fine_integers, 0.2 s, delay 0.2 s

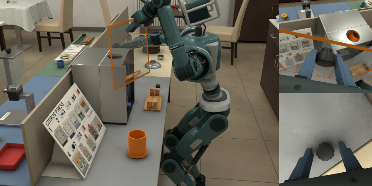R 581 -412 777, 1 0 -100, 87 -49 0, 51. L 343 388 1324, 66 -36 -67, -48 -88 -1, 35. Base. Camera 112 1855 1685, 12 -90 -41, -99 -13 -1
58073,-41194,77669,27068,15901,74,5111,34285,38772,132440,26123,-6781,11734,3509,0,0,0

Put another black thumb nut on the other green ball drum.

58053,-41249,77670,27118,15813,71,767,34230,38742,132600,26099,-6778,11781,0,-6,-1,-1
